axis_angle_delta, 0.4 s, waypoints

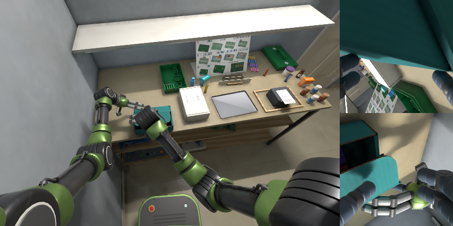R 524 128 998, 43 57 -71, -19 82 54, 47, tips 0 -33 145, 12 32 147, -12 32 147. L 667 139 908, 0 -82 -57, 56 47 -68, 83, tips 0 51 146, 12 -50 146, -12 -50 147. Base. Head -4 57. Camera 104 -4 1708, 54 -4 -84, -7 -100 0

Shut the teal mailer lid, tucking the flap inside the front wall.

right position: 0.1 0.0 -2.1; gripper: 4.8; thumb: 0.0 0.0 0.0; index: 0.0 0.0 0.0; middle: 0.0 0.1 0.0
left position: 0.0 -0.1 -0.6; rotation: 0.66 -0.70 -0.26 0.1; gripper: 8.4; thumb: 0.0 0.0 0.0; index: 0.0 0.0 0.1; middle: 0.0 0.0 0.0
base: 0.0 0.0 0.0
